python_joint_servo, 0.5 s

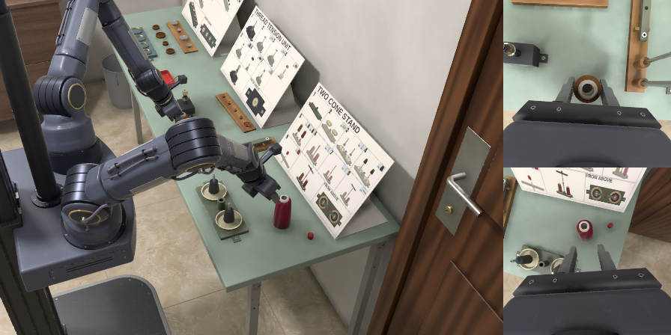R joints 22 40 26 111 93 -22 50, 533 -175 182, 47 17 -87, 34 -94 0, 40. L joints 46 43 18 120 34 -19 103, 446 343 80, 47 0 -88, 0 -100 0, 47. Torso joints 574. Base. Camera 15 -1174 1302, 31 67 -67, 92 -39 4
right.servo_j([0.386, 0.696, 0.457, 1.943, 1.630, -0.379, 0.866])
right.gripper.move(0.040)
left.servo_j([0.799, 0.754, 0.319, 2.088, 0.602, -0.335, 1.792])
left.gripper.move(0.047)
torso.move(0.574)
base.move(0.000, 0.000, 0.000)

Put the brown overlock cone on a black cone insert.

left.servo_j([0.625, 0.522, 0.257, 2.243, 0.779, -0.265, 1.752])
left.gripper.move(0.037)
